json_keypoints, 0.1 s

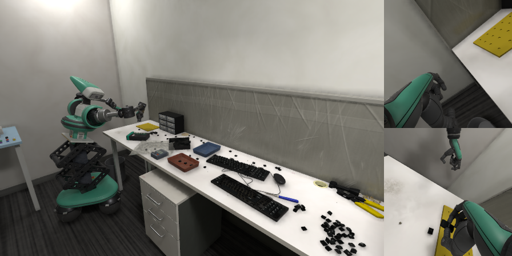R 552 -134 91, 1 1 -100, 23 97 1, 4, tips 18 33 106, 18 59 108, 7 45 65, -10 41 58, -22 41 52. L 512 194 86, 0 -1 -100, -100 1 0, 28, tips 16 -17 107, 16 -76 108, 6 -43 75, -10 -40 66, -22 -39 59. Base. Camera -472 -1933 702, 67 67 -33, 70 -71 -1
{"right": {"points": [551.0, -134.6, 210.7, 549.4, -145.1, 90.6, 554.8, -122.1, 90.8], "thumb": [17.6, 33.3, 106.1], "index": [18.2, 59.1, 107.9], "middle": [6.6, 44.9, 64.7], "ring": [-10.4, 41.4, 57.6], "little": [-21.7, 41.3, 52.0]}, "left": {"points": [512.6, 194.6, 205.8, 488.7, 194.1, 85.8, 536.3, 193.8, 85.7], "thumb": [16.2, -16.9, 107.0], "index": [16.5, -75.7, 108.1], "middle": [6.2, -43.1, 74.5], "ring": [-10.1, -40.2, 65.9], "little": [-21.5, -38.7, 59.1]}, "base": [0.0, 0.0, 0.000]}

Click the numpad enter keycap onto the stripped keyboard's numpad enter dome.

{"right": {"points": [551.3, -134.6, 210.5, 549.9, -143.3, 90.4, 554.5, -123.8, 90.7], "thumb": [17.9, 36.4, 104.4], "index": [19.2, 55.4, 106.4], "middle": [6.6, 44.5, 65.0], "ring": [-10.6, 41.5, 57.5], "little": [-21.0, 40.5, 52.5]}, "left": {"points": [512.8, 194.6, 205.7, 489.0, 194.1, 85.7, 536.4, 193.8, 85.6], "thumb": [16.2, -17.1, 107.0], "index": [16.5, -75.0, 108.1], "middle": [6.3, -43.2, 73.7], "ring": [-10.1, -40.2, 66.0], "little": [-21.3, -38.7, 59.2]}, "base": [-1.0, -3.1, 0.000]}
